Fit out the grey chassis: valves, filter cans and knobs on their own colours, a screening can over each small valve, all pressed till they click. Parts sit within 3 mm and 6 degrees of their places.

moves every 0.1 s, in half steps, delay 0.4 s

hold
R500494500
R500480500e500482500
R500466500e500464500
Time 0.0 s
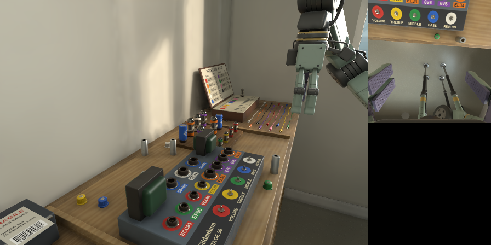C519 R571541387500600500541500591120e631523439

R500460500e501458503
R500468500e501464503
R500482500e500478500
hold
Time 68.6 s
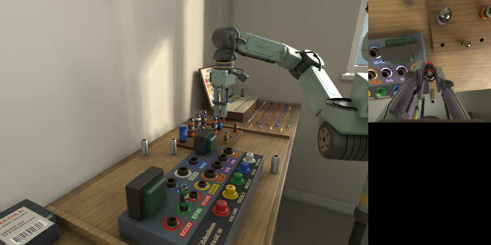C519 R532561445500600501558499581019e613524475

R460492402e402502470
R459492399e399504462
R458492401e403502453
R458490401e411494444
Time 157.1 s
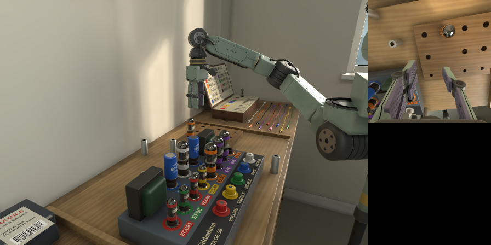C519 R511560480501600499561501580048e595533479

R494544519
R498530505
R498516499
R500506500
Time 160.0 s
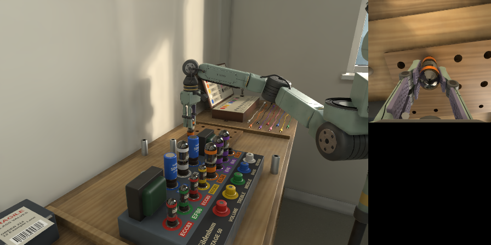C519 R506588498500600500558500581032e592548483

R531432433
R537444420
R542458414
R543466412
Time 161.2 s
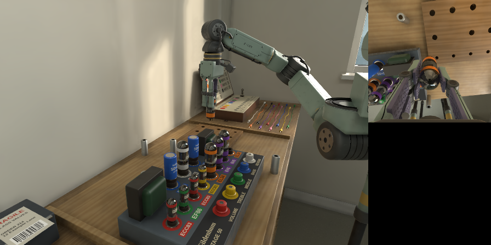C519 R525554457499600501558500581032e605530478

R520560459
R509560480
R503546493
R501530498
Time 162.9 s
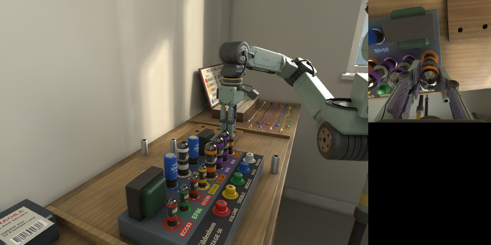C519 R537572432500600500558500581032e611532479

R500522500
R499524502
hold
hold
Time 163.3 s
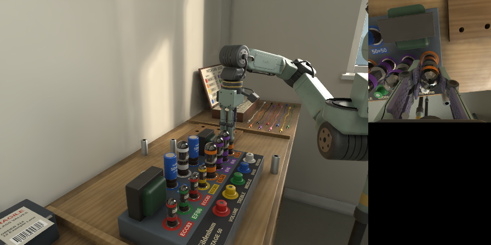C519 R537574432500600500558500581032e611533480

R500510500
R502500501
R502498501
R502498501500500500510
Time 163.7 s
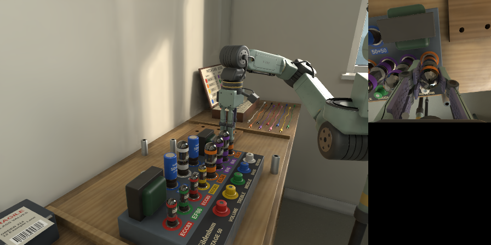C519 R537574432500600500558500581032e611533480

R500498500500500500508
hold
hold
R500498500
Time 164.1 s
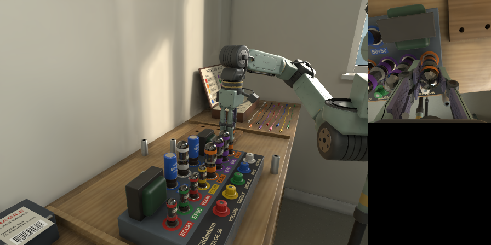C519 R537574432500600500558500581032e612533480

R500484500
R499466502
R494442504
R486426507500498500503e486464483
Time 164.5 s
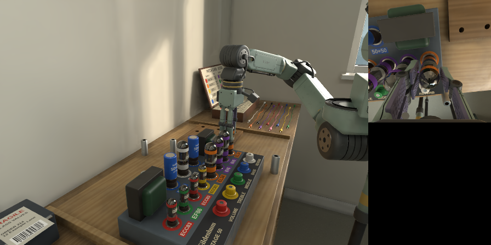C519 R537574432500600500558500581040e612533480

R466436518501496498500
R444456528501496498500
R423486541500494500500
R412510547500494500500
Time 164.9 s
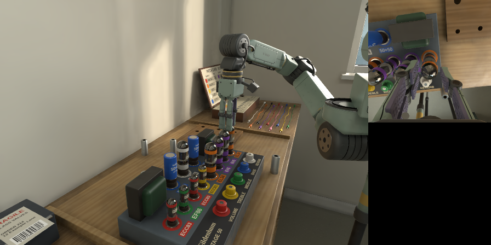C519 R536564433499600500558500581040e611530478

R406528551500494500500e435516498
R407540549501492503500e440520498
R409548548501492503500e438526497
R412554547501494503500
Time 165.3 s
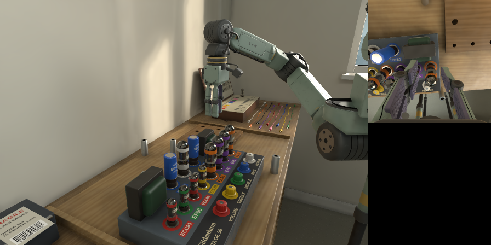C519 R523557440500600500555500584043e602526476

R415558544502494501500
R424560539502494501500
R443564530
R466562518501496503500
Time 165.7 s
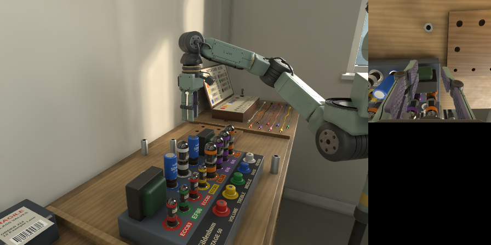C519 R503565451501600499551500586043e587531475

R483548510
R494532504
R500518500
hold
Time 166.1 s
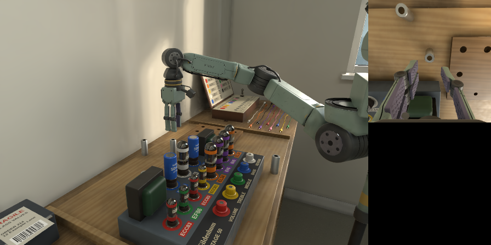C519 R489578458501600499548500588043e575538474

R500500500
hold
R500502500
R500516500
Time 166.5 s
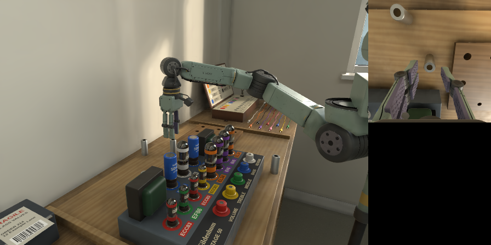C519 R487584459500600500547500588043e574542475

R502532501
R500540500
R500538500
R501526498
R500514500
R500506500
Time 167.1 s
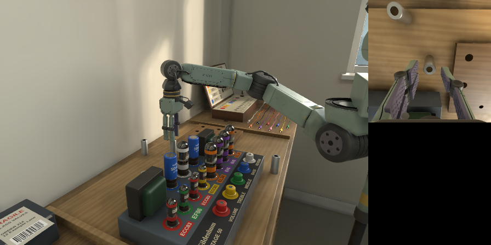C519 R488588459500600500547500588043e575544476

hold
R500500500500500500460
R500500500500500500460
R500500500500500500460
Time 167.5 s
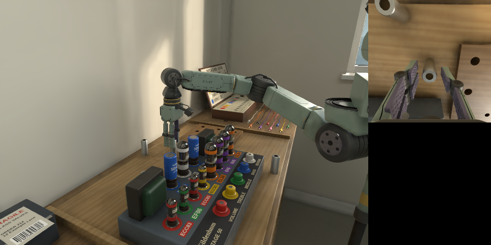C519 R487594459500600500547500588043e575547477

hold
hold
hold
hold
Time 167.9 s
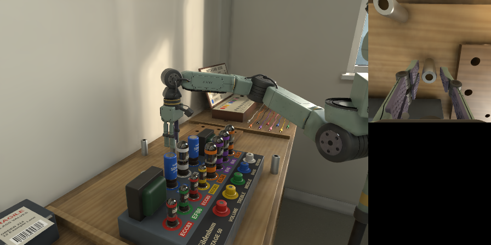C519 R488594459500600500547500588036e575547477

hold
R500496500
R500484500
R500466500
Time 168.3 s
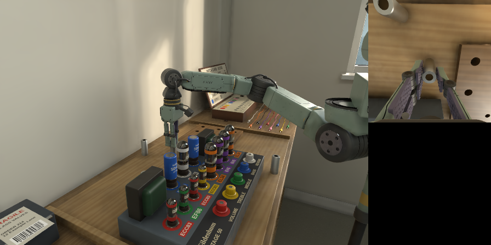C519 R488594459500600500547500588025e575547477

R500438500
R500414500
R501402498
R501398494
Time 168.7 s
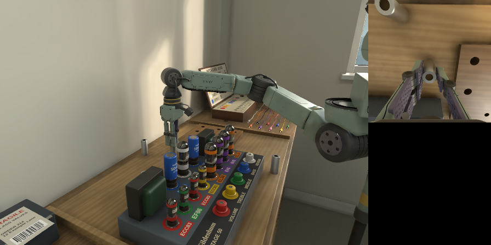C519 R488593459500600500547500588024e575546477

R503400479
R508410458
R514430434
R516446413
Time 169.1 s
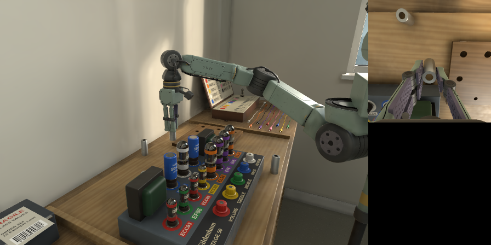C519 R488575459500600500547500588024e574538473

R520466404
R521480398e495474481
R520492395
R521498396
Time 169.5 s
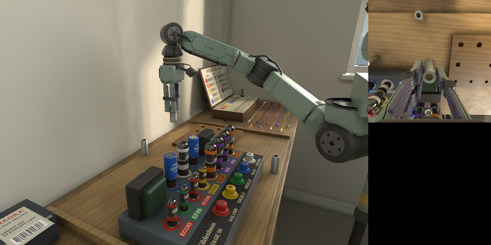C519 R489556450500600500547500588024e572528467

R521500396
R520500393e469496476
R520500393e458506475
R520502395e461500470
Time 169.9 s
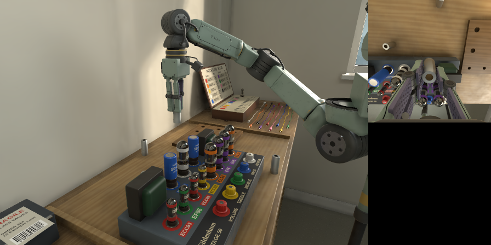C519 R494550427500600501547500588024e570522463

R521504398e464492462
R521506396e451508461
R519514401e451512463
R517524411e461504463
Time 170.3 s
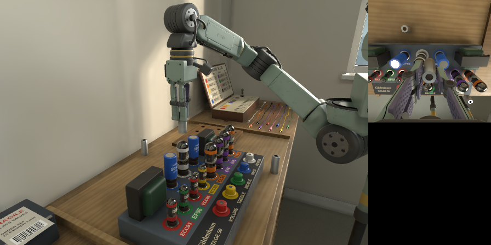C519 R498550404500600500547500588024e564521458

R513534436
R508540462
R503538484
R500528496
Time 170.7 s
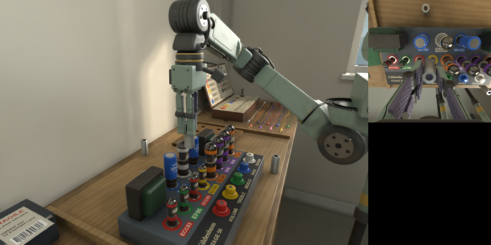C519 R503552381500600500547500588024e554521449

R500514500
hold
hold
hold
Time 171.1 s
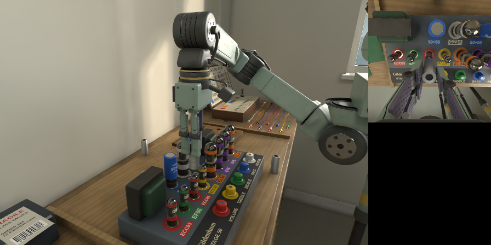C519 R505560371500600500547500588024e550523446

R499504502
R499510502
R500522500
R500532500
R500540500
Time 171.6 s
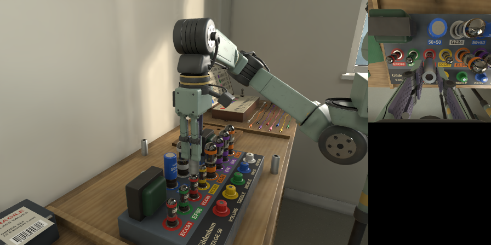C519 R505562371500600500547500588024e550524446

R500544500
R500544500
R500542500
R500528500
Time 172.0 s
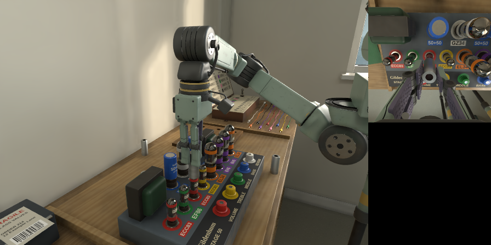C519 R504566371500600500547500588024e549526448

R500522500
R500518500
R500518500
R500520500
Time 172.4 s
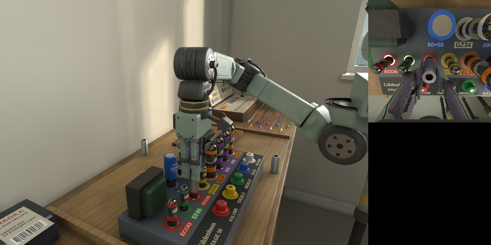C519 R504576371500600500547500588024e548530449

R500526500
R500528500
hold
hold
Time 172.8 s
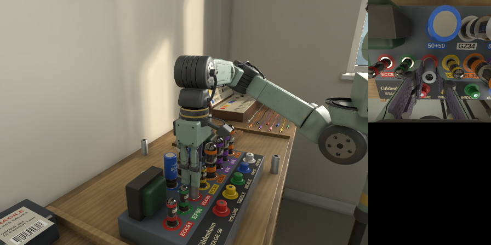C519 R505579371500600500547500588024e548531450

R499512502
R499502502
R502498501
R500498500503500499510
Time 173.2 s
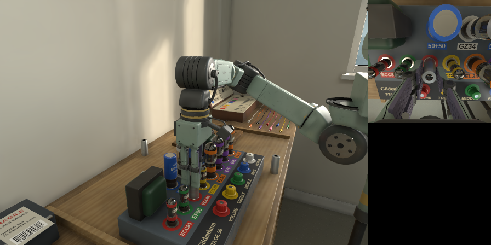C519 R505579371499600500547501588024e548531450

hold
R500498500
hold
R500498500
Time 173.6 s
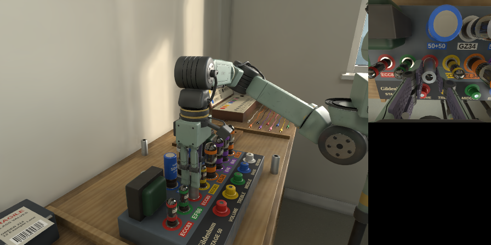C519 R504579371499600499547501588024e548531450

R500484500
R499464502
R497438507
R493422516500500500508
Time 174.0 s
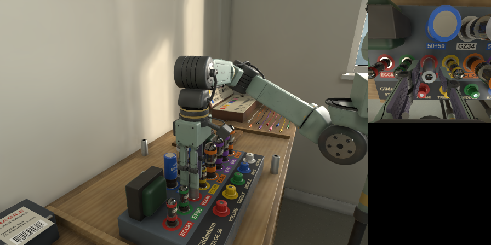C519 R504579371500600501547500588035e547531450

R481428540
R466444564
R454466585e521498522
R451490592e519508526
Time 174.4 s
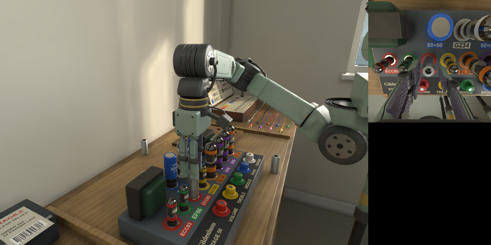C519 R504571372500600500547500588035e548528449

R449506598
R449516596
R449522598
R450522594
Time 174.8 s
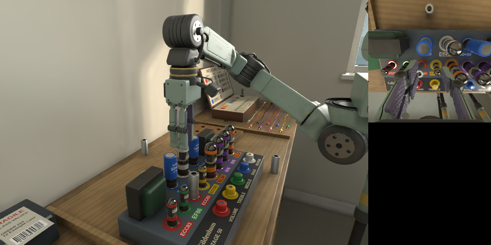C519 R498558385500600500547500588043e552525451

R449522596
R448522595
R448524595
R448524593
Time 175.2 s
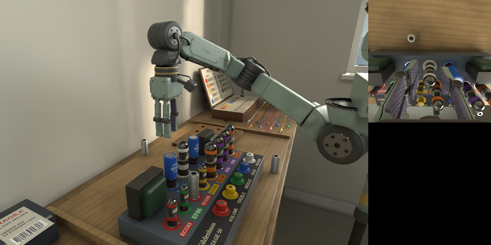C519 R486561406500600500547500588043e555530457

R448526593
R448530593
R451536592
R455540583
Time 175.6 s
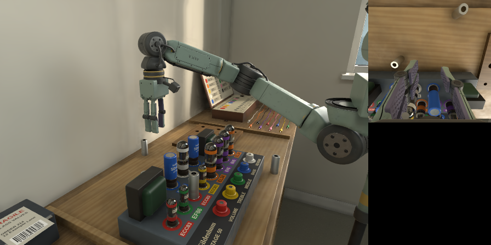C519 R475566428501600500547500588043e554535459

R464548563
R475552537
R488544517501500503500
R496530505
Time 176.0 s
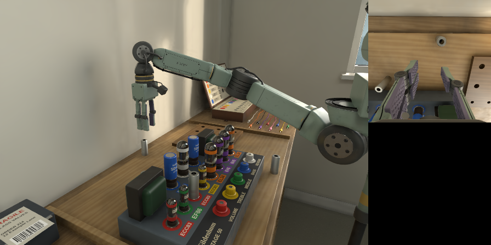C519 R464572448501600500547500588043e550539457

R498516499
hold
hold
hold
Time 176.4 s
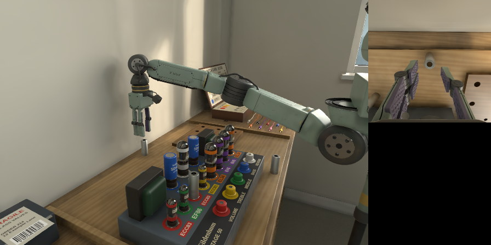C519 R459582458500600500547500588043e546544456

R500516500
R500534500
R500540500
R500536500
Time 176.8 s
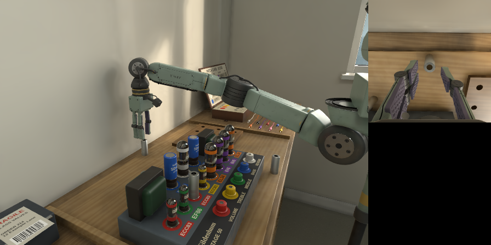C519 R459584458500600500547500588043e547545456

R500526500
R500514500
hold
hold
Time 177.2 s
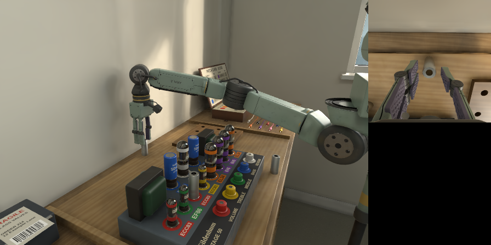C519 R459591458500600500547500588043e548548458

R500500500500500500460
R500500500500500500460
R500500500500500500460
R500500500500500500461
hold
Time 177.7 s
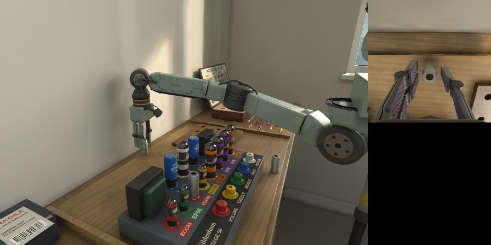C519 R459594458500600500547500588043e548550459

hold
hold
hold
R500498500
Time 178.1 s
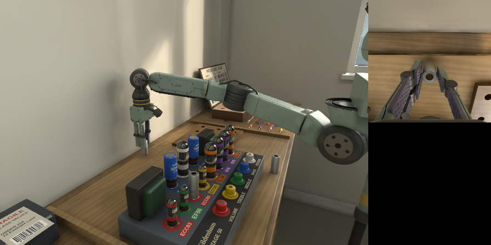C519 R459594458500600500547500588025e548550459

R500486500
R500466500
R500438500
R501414498
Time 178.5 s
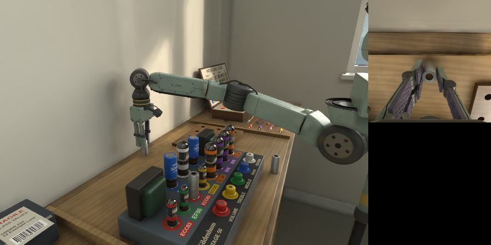C519 R459594458500600500547500588025e548550459

R502400495
R507400490
R518404473
R533418453
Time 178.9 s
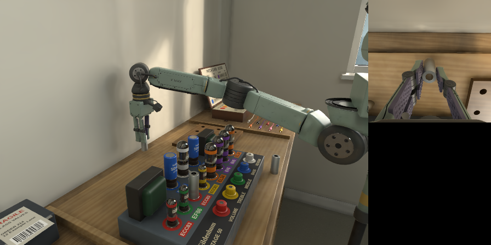C519 R459587458500600500547500588024e547546457

R546434435
R553454425
R558470416
R559482415
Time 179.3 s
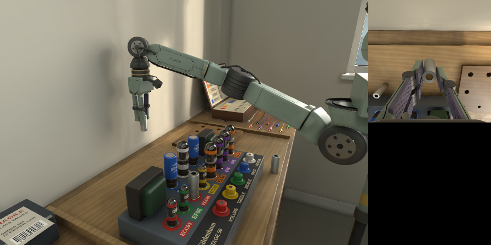C519 R461565455499600500547500588024e546536451

R560488413
R563492412
R561494411
R561494411
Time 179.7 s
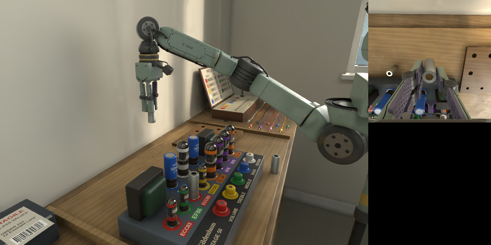C519 R472553439499600501547500588024e554529455

R562494409
R563496410
R563498412e505480489
R561504411e502480486
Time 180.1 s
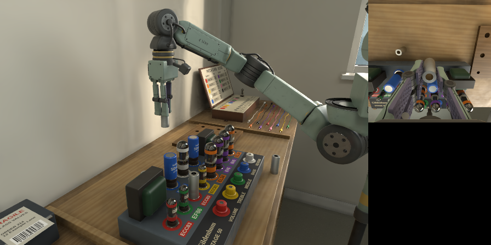C519 R485551420499600501547500588024e559527458

R557512414e497486488
R551524424e493492490
R537538444
R523546468
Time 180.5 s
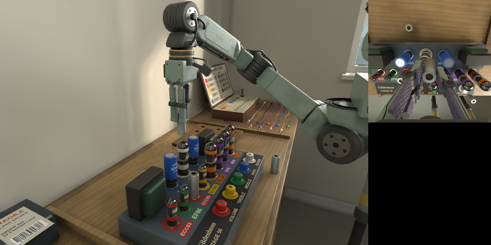C519 R499550401499600501547500588024e561523457

R510542487
R502530496
R500514500
R500504500
